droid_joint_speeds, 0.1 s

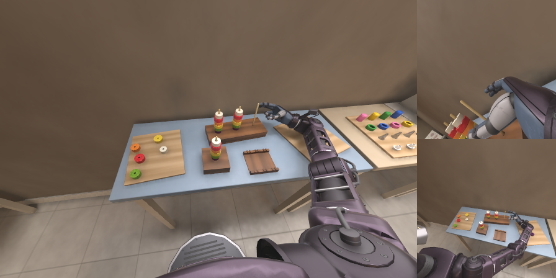R joints 39 47 -14 38 142 -80 -4, 547 -354 973, 3 99 12, 100 -3 0, 73, tips 13 -4 104, 20 81 106, 5 83 105, -8 34 56, -18 33 50. Torso joints 634. Base. Camera 127 -19 1351, 64 -13 -76, -20 -98 0

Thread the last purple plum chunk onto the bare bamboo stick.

[0.00, 0.00, 0.00, 0.00, 0.00, 0.00, 0.00, 0.34, 0.000, 0.030, 0.002, 0.000, -0.041, 0.002, 0.000, -0.047, 0.001, 0.000, 0.000, 0.000, 0.000, 0.000, 0.000, 0.000, 0.000, 0.000, 0.00]
